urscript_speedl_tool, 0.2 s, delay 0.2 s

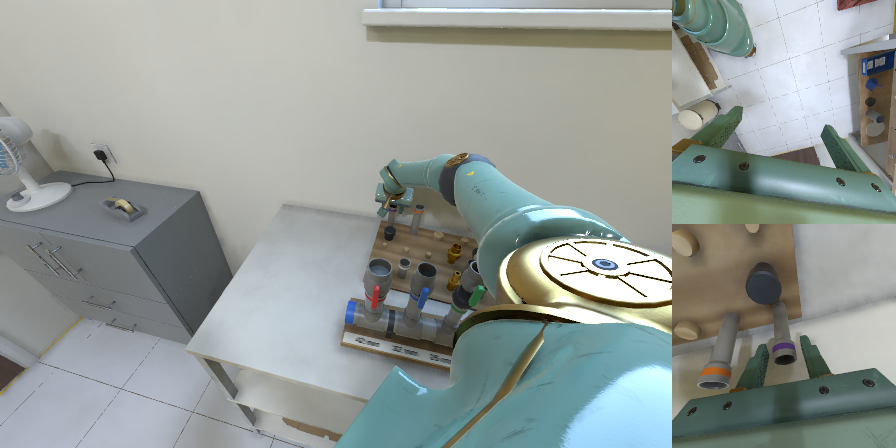R 198 548 734, 16 88 44, -95 1 31, 44. L -522 112 -386, 0 100 0, -70 0 -72, 110. Base. Head -46 40. Camera 642, 0 64 77, 100 0 0

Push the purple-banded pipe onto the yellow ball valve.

speedl(in_tool([-0.001, -0.002, 0.001, 0.00, 0.00, 0.00]), a=5) # right
rq_move(249) # right
speedl(in_tool([0.000, 0.000, 0.000, 0.00, 0.00, 0.00]), a=5) # left
rq_move(0) # left
set_base([0.000, 0.000, 0.00])
set_head([0.00, 0.00])
